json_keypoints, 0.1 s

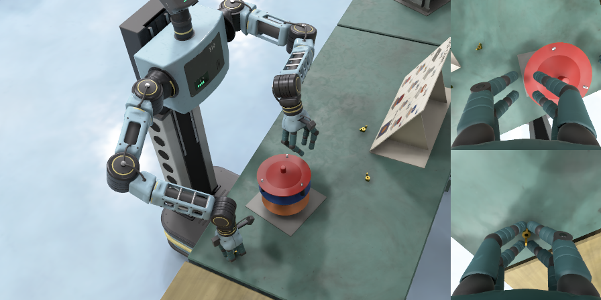R 455 -405 821, 0 -1 -100, 92 -40 0, 0, tips 18 -6 132, 19 10 131, -19 9 131, -19 -9 131. L 518 -68 1018, 26 -11 -96, -35 -94 1, 22, tips 19 19 131, 19 -19 131, -19 -19 131, -19 19 131. Base. Camera 1097 -1034 2292, -46 49 -74, 81 57 -13
{"right": {"points": [455.3, -404.1, 940.7, 445.8, -401.1, 820.7, 464.2, -409.0, 820.7], "thumb": [18.5, -6.1, 131.8], "index": [18.6, 9.7, 131.4], "middle": [-18.6, 9.0, 131.3], "ring": [-18.6, -8.8, 131.3]}, "left": {"points": [486.4, -54.7, 1133.4, 510.5, -87.3, 1018.5, 525.4, -47.8, 1018.2], "thumb": [18.7, 19.0, 130.9], "index": [18.6, -19.3, 131.0], "middle": [-18.6, -19.4, 130.7], "ring": [-18.6, 19.1, 130.8]}, "base": [0.0, 0.0, 0.000]}

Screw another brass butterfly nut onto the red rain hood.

{"right": {"points": [455.3, -404.3, 940.8, 445.5, -401.1, 820.8, 464.5, -409.3, 820.8], "thumb": [18.5, -4.6, 131.5], "index": [18.6, 7.8, 130.6], "middle": [-18.6, 5.2, 131.2], "ring": [-18.6, -5.0, 131.2]}, "left": {"points": [498.7, -11.8, 1111.0, 524.2, -36.0, 994.3, 529.4, 5.7, 994.4], "thumb": [18.7, 19.2, 131.1], "index": [18.6, -19.2, 131.1], "middle": [-18.6, -19.3, 130.8], "ring": [-18.6, 19.0, 130.9]}}
